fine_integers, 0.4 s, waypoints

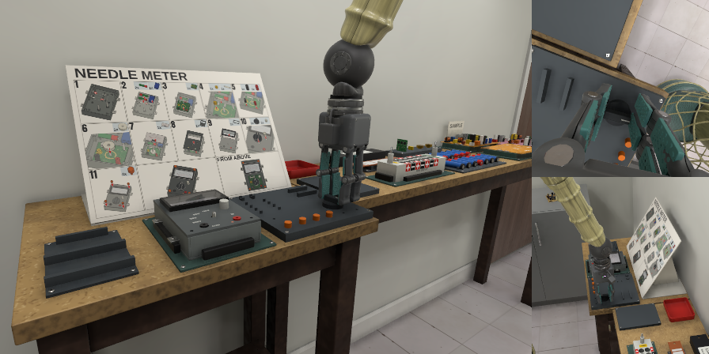R 554 -354 29, 0 0 -100, -98 21 0, 37. Camera 268 216 219, 61 -75 -26, -77 -64 2
55402,-35363,2862,19741,-24421,-20,3664

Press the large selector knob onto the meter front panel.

55592,-34557,5363,20782,-23539,-34,2694
